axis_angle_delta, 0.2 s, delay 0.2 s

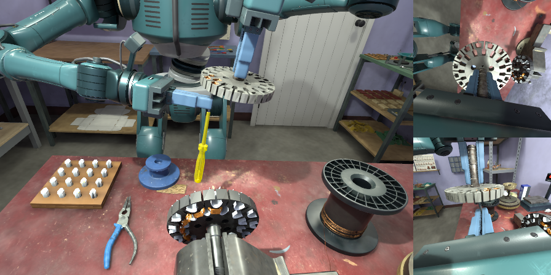R 441 85 257, 9 99 -12, 98 -7 16, 3. L 433 143 320, -2 -14 -99, 100 0 -2, 17. Base. Camera 844 77 432, -85 3 -53, 0 100 4

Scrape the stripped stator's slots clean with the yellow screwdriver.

right position: 0.1 -0.3 0.4; rotation: 0.83 -0.30 0.46 0.8; gripper: 0.0
left position: 0.0 0.0 0.5; rotation: -0.02 0.07 1.00 4.3; gripper: 0.0
base: 0.0 0.0 0.0
